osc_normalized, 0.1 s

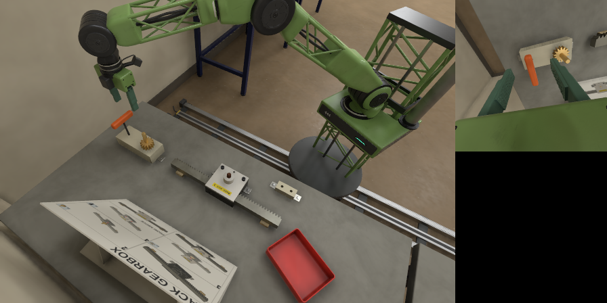R 1034 -327 180, 0 0 -100, -43 90 0, 70. Base. Camera 1104 368 763, -35 -48 -81, -84 55 4

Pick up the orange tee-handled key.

[0.002, 0.002, -0.028, 0.000, 0.000, 0.000, -0.35, 0.000, 0.000, 0.000]
